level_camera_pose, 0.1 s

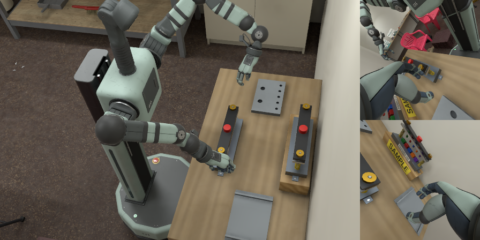R -9 1272 754, 0 100 0, 99 0 -12, 46, tips 12 10 104, 20 69 105, 5 69 105, -8 34 55. L 120 1266 1190, 0 100 0, 59 0 81, 45, tips 13 -11 104, 20 -68 105, 5 -69 105, -8 -34 55. Base. Camera 1461, -10 78 61, 99 13 0
R498818438500600500599500488046t500500500i500500500m500500500r500500500 L530817547500600500559500581045t500500500i500500500m500500500r500500500 B500500500

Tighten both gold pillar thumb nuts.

done
